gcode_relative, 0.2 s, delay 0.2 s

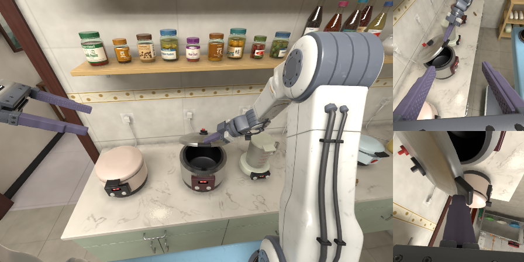R 745 -114 363, 39 60 -70, -92 29 -27, 0. L 572 208 622, 22 -79 -57, -96 -27 0, 80. Camera 245 -10 827, 77 -9 -63, -12 -99 0

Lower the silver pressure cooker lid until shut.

T1 G91 G1 X-14.0 Y2.7 Z-29.6 A1.8 B5.2 C-3.1 S0.4
